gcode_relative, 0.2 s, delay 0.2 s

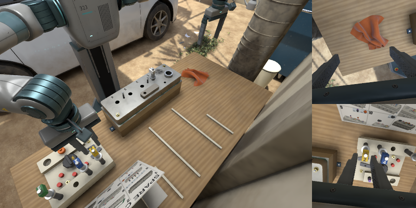R 636 -378 1003, -1 1 -100, 0 -100 -1, 32. L 544 447 1040, 0 0 -100, -18 -98 0, 128. Base. Camera 918 -356 1482, -43 43 -79, 70 72 1

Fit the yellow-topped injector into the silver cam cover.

T2 G91 G1 X-0.4 Y0.3 Z0.1
